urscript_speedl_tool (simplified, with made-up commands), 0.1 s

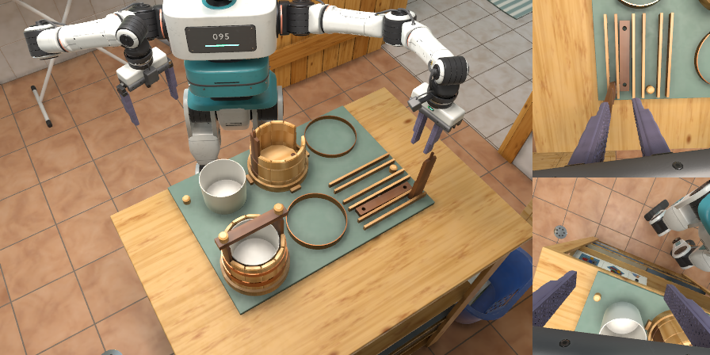R -339 1002 973, 0 100 0, 71 0 70, 128. L 394 1022 841, -1 100 1, -61 -1 79, 33. Base. Camera 1282, -2 81 58, 100 2 0

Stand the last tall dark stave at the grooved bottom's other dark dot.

right: speedl(in_tool([0.000, 0.000, 0.000, 0.00, 0.00, 0.00]), a=5)
right: rq_move(0)
left: speedl(in_tool([-0.071, -0.060, 0.116, -0.02, -0.01, 0.29]), a=5)
left: rq_move(189)
set_base([0.000, 0.000, 0.00])
